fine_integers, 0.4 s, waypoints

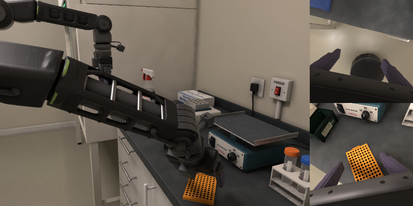R 745 -250 50, 50 41 -76, 61 -79 -3, 98. L 591 245 189, 0 0 -100, 0 -100 0, 110. Camera 416 -726 412, 36 89 -27, 93 -38 0
74453,-24984,4966,-25989,-8648,-9351,9771,59141,24456,18870,-31412,0,19,11000

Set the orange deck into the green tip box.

74880,-24425,5037,-24446,-11124,-9326,9771,59142,24463,18867,-31413,-1,7,11000
